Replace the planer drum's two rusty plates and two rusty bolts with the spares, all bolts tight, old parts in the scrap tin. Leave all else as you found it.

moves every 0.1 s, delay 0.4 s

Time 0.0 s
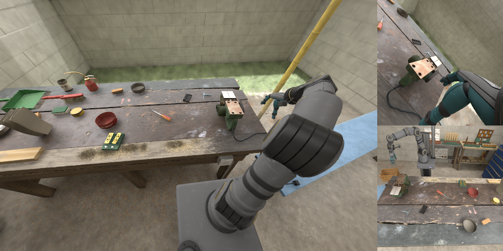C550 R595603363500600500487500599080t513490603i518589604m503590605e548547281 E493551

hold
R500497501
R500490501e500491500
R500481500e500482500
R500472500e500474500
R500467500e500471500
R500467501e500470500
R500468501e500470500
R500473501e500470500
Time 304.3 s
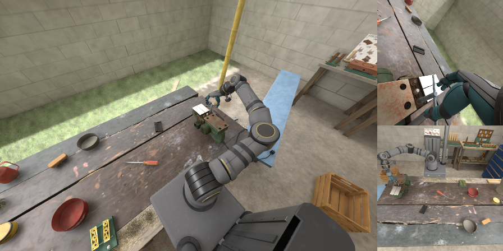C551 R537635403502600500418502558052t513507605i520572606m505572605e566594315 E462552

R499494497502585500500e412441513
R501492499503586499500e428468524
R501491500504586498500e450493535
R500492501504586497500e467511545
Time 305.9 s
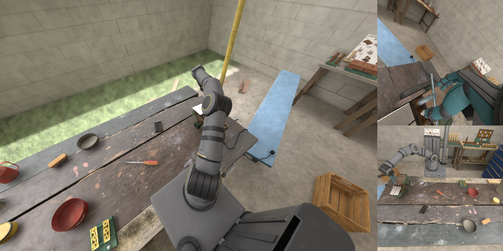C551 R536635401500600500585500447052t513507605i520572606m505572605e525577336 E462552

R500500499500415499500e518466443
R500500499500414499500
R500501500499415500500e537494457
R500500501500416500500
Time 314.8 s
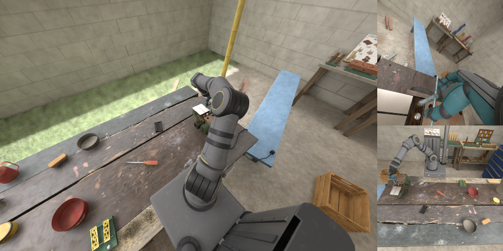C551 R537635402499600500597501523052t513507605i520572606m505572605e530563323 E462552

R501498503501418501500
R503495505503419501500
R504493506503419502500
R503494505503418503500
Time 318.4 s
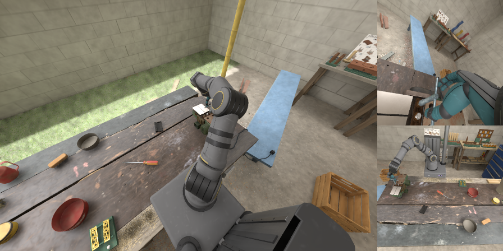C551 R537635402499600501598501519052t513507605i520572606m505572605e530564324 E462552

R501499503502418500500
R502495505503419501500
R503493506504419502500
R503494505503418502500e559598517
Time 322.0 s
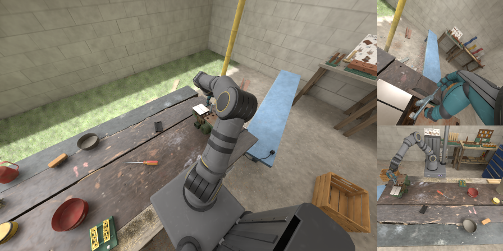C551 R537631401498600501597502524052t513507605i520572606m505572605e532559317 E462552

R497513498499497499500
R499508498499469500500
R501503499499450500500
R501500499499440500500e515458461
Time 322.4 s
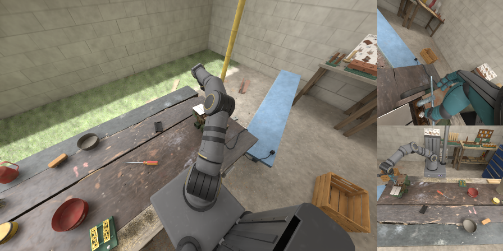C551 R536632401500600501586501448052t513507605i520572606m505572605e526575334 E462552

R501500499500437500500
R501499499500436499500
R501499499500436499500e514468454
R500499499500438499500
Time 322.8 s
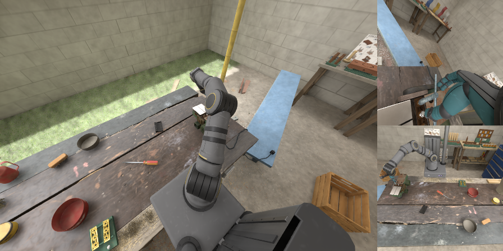C551 R536635401500600500596500473052t513507605i520572606m505572605e527572332 E462552

R500500500500454500500
R500500500500472500500
hold
hold
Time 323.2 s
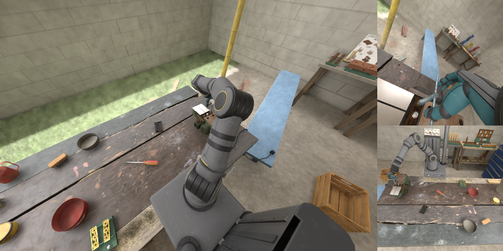C551 R537635401500600500592500538052t513507605i520572606m505572605e531560320 E462552

hold
hold
R499500500500522501500t500502500m500497500
R498500500500545501500t500508500i500494500m500491500e492516530
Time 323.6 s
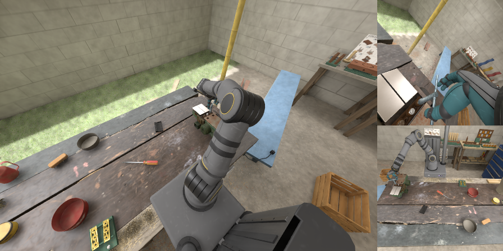C551 R537635401500600500575500566052t513507605i520572606m505572605e534556312 E462552

R497500500500564500500t500511500i500491500m500488500
R497500500500572499500t500511500i500490500m500488500
R496500499499575499500t500510500i500489500m500495500e483544553
R496500499499572499500t500504500i500493500m500496500e483549550
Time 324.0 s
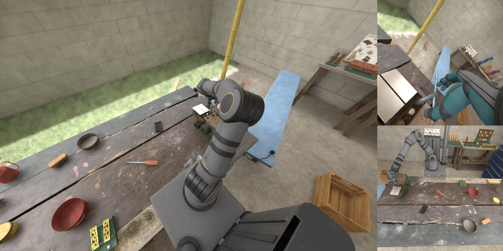C551 R537635401500600500580500559051t513507605i520572606m505570605e534556312 E462552

R496500499499554499500t500504500
Rt500503499i500497499m500496499
R498500499499515499500t500502500i500499500m500499500
R499500499
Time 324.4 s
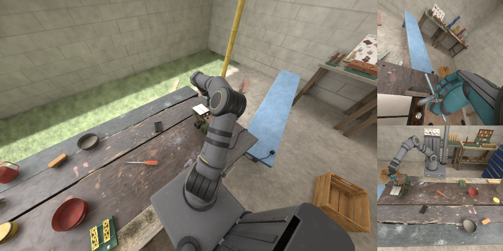C551 R536635401499600501600501491027t513519605i520560606m505559606e530565325 E462552

hold
hold
hold
hold
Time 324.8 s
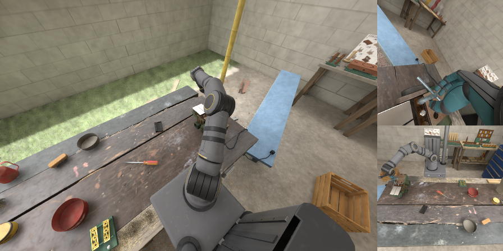C551 R535635401500600500589500455021t513522605i520556606m505556605e526574334 E462552

hold
R500511502500498500500
R501522504500497500500
R501530504
R501530503
R500522501
hold
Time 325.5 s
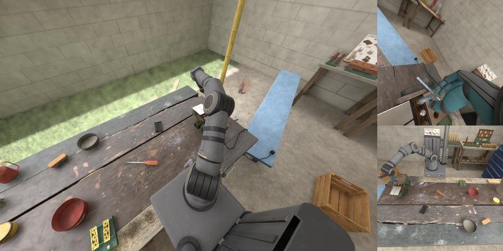C551 R535635401500600500589500454021t513522605i520557606m505556605e526575335 E462552

hold
R500502500t500504500i500495500m500497500
Rt500506500i500493500m500495500
Ri500493500m500494500
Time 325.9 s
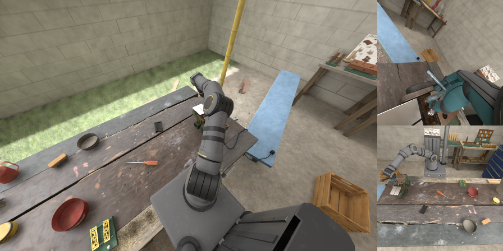C551 R536644402500600500590500456021t513522605i520557606m505556605e526578336 E462552

Rt500506499i500492499m500494499
Rt500506499i500493499m500494499
Rt500505500i500493500m500495500
Rt500499500i500499499m500496500
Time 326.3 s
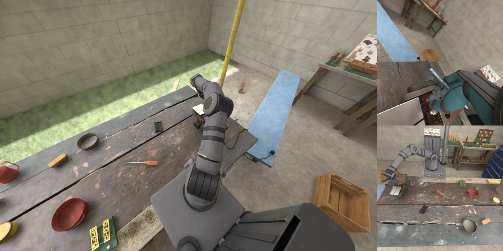C551 R536645402500600500590500456016t513525605i520553606m505554606e526579337 E462552

Rt500501499i500498499m501500500
Rt500506498i499496498m500499499
Rt501511496i499495498m500498498
Rt501509498
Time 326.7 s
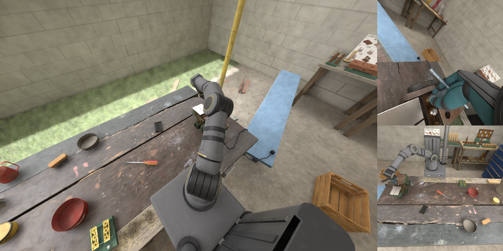C551 R536645402500600500590500456005t513530605i520547606m505548605e526579337 E462552

hold
Rt501507498
hold
hold
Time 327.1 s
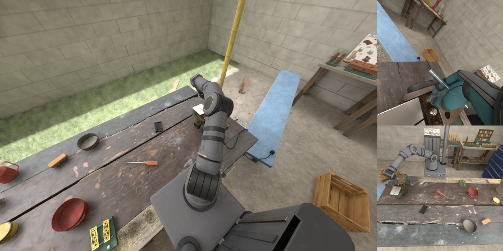C551 R536645402500600500590500456004t513530604i520546605m505547605e526579337 E462552

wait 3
R498500502497500498500
R497500504494500496500
R496500506491500495500
R496500507490500494500
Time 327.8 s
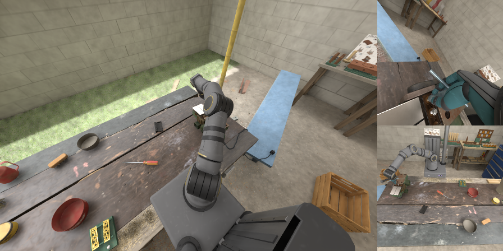C551 R536645402500600500590500456003t513531604i520546605m505547605e526579337 E462552

R495500507490500493500
R495501506490500493500
hold
hold
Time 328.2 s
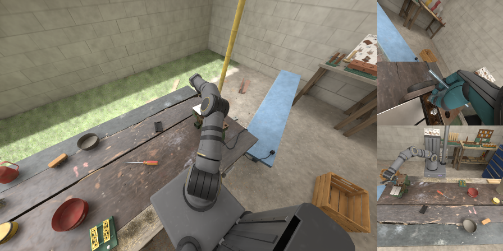C551 R535645403503600494590494456003t513531604i520546605m505548605e524582339 E462552

R499500501
hold
hold
hold
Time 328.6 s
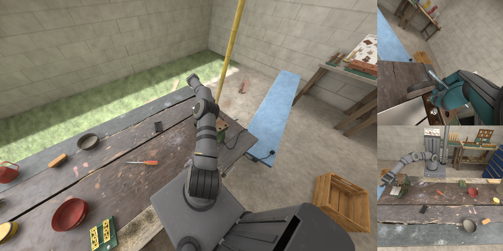C551 R534646404510598485589485457003t513531604i520546605m505548605e518591343 E462552

R493491502500496500500
R484484504500491500500
R466482505502479501500
R450485505503469502500e495461486
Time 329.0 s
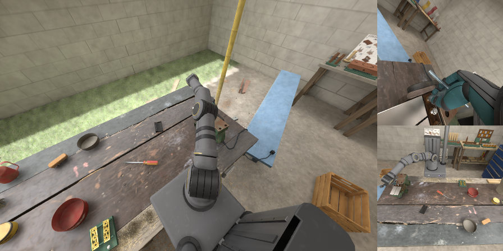C551 R534646404510598484589484458003t513531604i520546605m505548605e517593344 E462552

R437490505503459503500e494457482
R429493505503454503500t502508497m500496498e492461481
R425496506503451503500t502509497i498495499m500495498e490467482
R424500506503451504500t502510497e491473484
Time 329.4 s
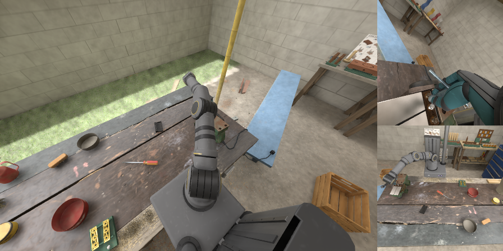C551 R529642406512598486593484468003t513531604i520546605m505548605e515589343 E462552

R426510506502452505500i498494498
R429522506502454505500
R434539505501457505500
R439553505501460504500
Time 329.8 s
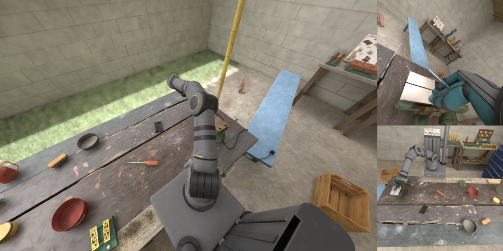C551 R508640408513599495598487514003t513531604i520546606m505547605e513577338 E462552

R443563505500463504500e490523513
R445567505500465504500e489530516
R449565505499467504500
R455560504499471504500
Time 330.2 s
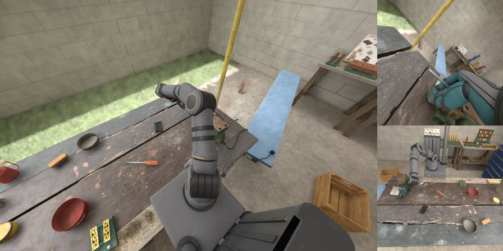C551 R487647410510599502581491557003t513531604i520546606m505547605e510573335 E462552

R468552503500479503500
R481543502500487502500
R492529501
hold
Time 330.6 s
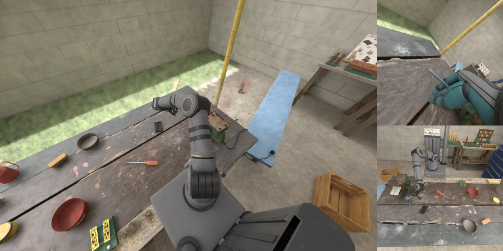C551 R470666411505600504556494583003t513531604i520546606m505547605e507581339 E462552

hold
hold
hold
hold
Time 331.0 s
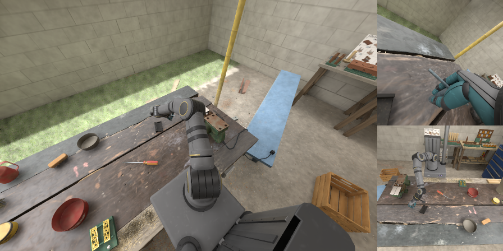C551 R464679411503600504543495590003t513531604i520546606m505547605e503589342 E462552

hold
hold
hold
R500501501501503501500
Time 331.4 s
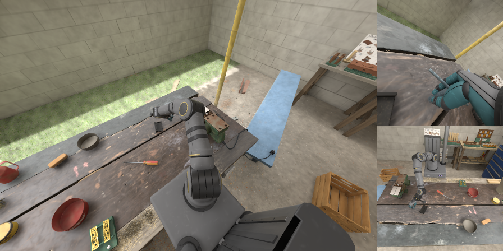C551 R464680411502600504543495590003t513531604i520546606m505547605e503590342 E462552

R500502501501506502500
R501503501501507503500
R501503501500507503500
R501504500500505502500
R500505500
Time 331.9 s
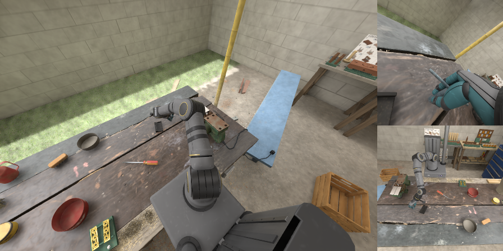C551 R464680411502600505543495590003t513531604i520546606m505547605e503590342 E462552

R500504500
hold
hold
hold
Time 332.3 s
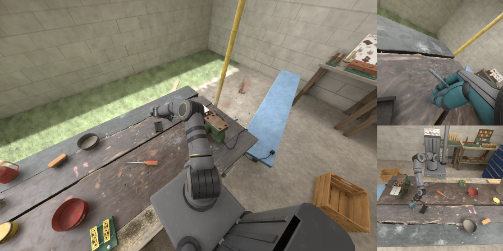C551 R464681412500600505549496587003t513531604i520546606m505547605e502591343 E462552

Rt501505498i500497499m500497499
Rt499500500i500499500m500499500
Rt500499500i500501500m500501500
Rt500498500i500502500m500502500
Rt500498500i500503500m500503500
Rt500497500i500503500m500503500
R500500500t500494500i499509500m500507500
Rt500496500i499507499m500505500
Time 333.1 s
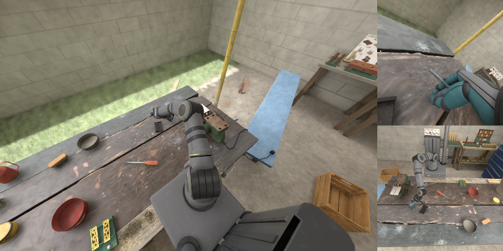C551 R464682412500600505550496586005t513529605i520546606m506548605e502592343 E462552

Rt500497500
Ri500502500
hold
hold
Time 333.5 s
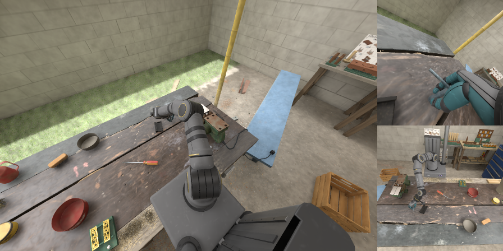C551 R464682412500600505550496586012t513526605i520550606m506552605e502592343 E462552

R500490500499500500500
R500479500498500500500e507490498
R500466500497500500500e509484496
R501459501497500500500
R500460500497500500500
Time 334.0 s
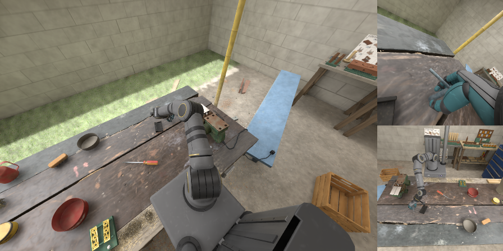C551 R464682412500600505550496586019t513524604i520556606m506555605e502592343 E462552

R500466500497500499500
R500478500
hold
hold
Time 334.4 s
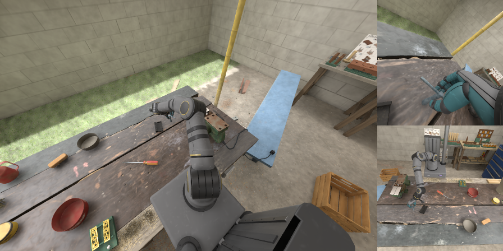C551 R464673412499600503550498586019t513524604i520556606m506555605e504588342 E462552

hold
hold
hold
Rt500499500i500501500
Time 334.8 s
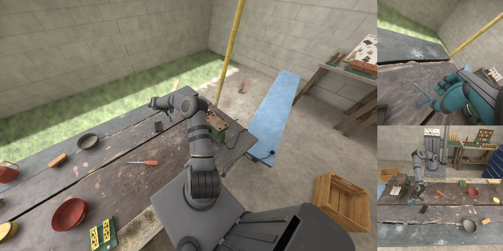C551 R464666412500600500550500586019t513524604i520556606m506555605e505584340 E462552

Rt500492502i500510502m499493495
Rt499480502i497522502m499483480
Rt500471500i496529499m499481465
Rt500473497i495524496m501489465
Ri495513496m501497479
Rm500499492
Ri498503499m500500496
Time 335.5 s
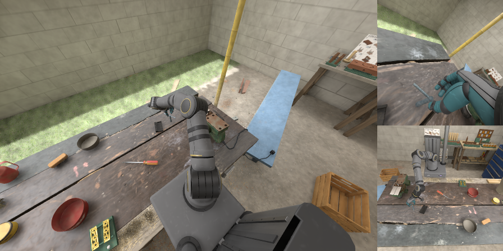C551 R464666412500600500550500586027t513516606i519565608m504548599e505584340 E462552

hold
R504497499500499500500t501507501i500496501
R515489496499496500500t501510498i500489495
R530479493498492500500t500513493
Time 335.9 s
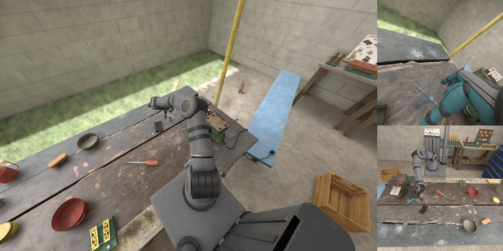C551 R464666412500600500550500586057t512491604i513586605m505536566e505584340 E462552

R547467489497487500500t500513488i500489487e544461479
R560458485496484500500t500511488i500490489e553455469
R569453482495482499500t500512492i500490492e556453459
R574455480494480499500t501511496i501490497e553457453
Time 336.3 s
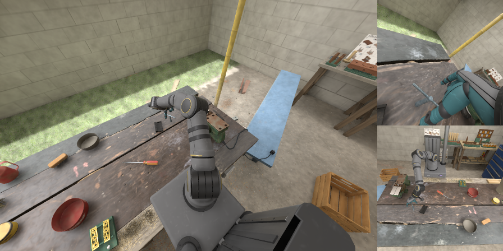C551 R465665411500600500549500587051t513495604i513582605m505536563e506583340 E462552

R579465479494479498500t501509498i501490499e550465451
R583477479494479498500t501511499i501489500e547475452
R584489479494480497500t499500500i500499500m500500499e545485457
R579497480495482497500t499495500i500501500e542493462
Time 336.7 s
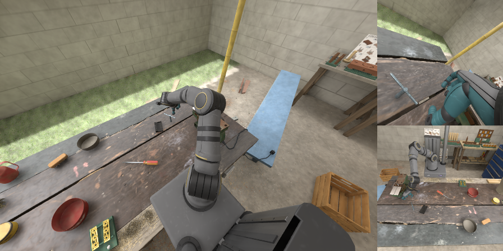C551 R480654408501600497536502593029t513510592i513567592m505536563e520570333 E462552

R566500483496485498500t500497500i500497500
R550502487497488498500t501502500
R531501492
Rt500504500
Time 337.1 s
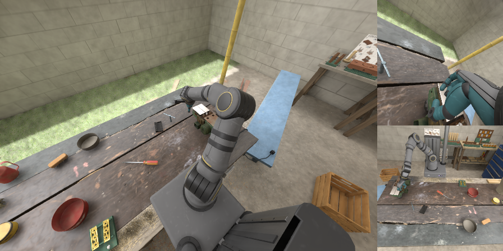C551 R505646402504600492516508598012t514521590i514557592m505536563e535561318 E462552

Rt500504500
Rt500504500
Rt500501499i500498499
Rt500499500i500500499
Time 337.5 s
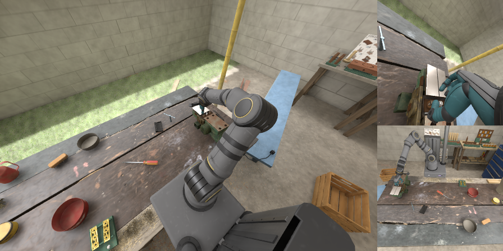C551 R522646397507599489502511599013t514519591i514555592m505536562e544561311 E462552

Rt500499500i500499500
Rt500503499i500498499
Rt501506498i501495498m500500498
Rt500501500i500501500m500500499
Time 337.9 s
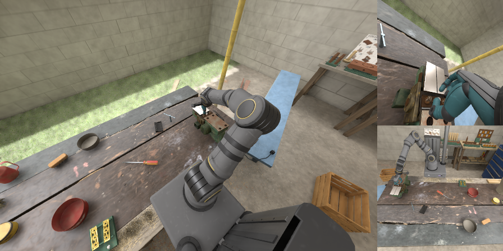C551 R524646397508599489501511599010t514523590i515554591m505536562e545561310 E462552

Rt500500501m500500501
hold
hold
R499508500497499498500
R499516500494498497500
